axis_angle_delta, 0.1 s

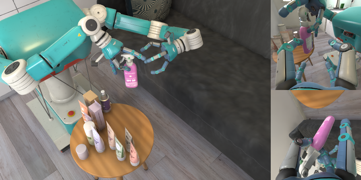R 563 135 781, 55 36 -75, -55 83 -1, 21, tips 0 -16 123, 83 0 119, 0 18 123, -76 0 122. L 558 238 741, -32 -92 -22, -72 9 69, 88, tips 0 51 123, 50 0 123, 0 -51 123, -50 0 123. Camera 1149 -285 1447, -53 40 -75, 64 76 -5

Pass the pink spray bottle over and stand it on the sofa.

right position: -1.7 1.7 0.7; rotation: -0.01 0.00 1.00 9.2; gripper: 0.6; thumb: 0.0 1.0 -0.5; index: 0.0 0.0 0.0; middle: 0.0 -1.6 -0.8; ring: 0.0 0.0 0.0
left position: 0.0 0.0 0.0; gripper: 8.8; thumb: 0.0 0.0 0.0; index: 0.0 0.0 0.0; middle: 0.0 0.0 0.0; ring: 0.0 0.0 0.0
